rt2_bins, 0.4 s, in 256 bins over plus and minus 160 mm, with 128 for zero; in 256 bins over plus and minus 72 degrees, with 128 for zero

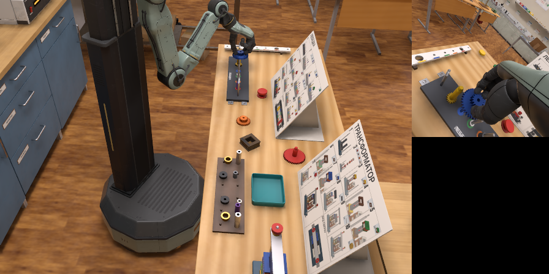R 271 403 123, 1 0 -100, 72 69 1, 26, tips 19 32 148, 31 77 150, 8 77 149, -13 51 67. Base. Camera 905 -1143 1053, -35 66 -66, 88 48 2

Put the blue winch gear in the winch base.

0 127 126 124 128 128 130 231 127 123 130 128 130 129 128 130 130 128 129 128 128 128 128
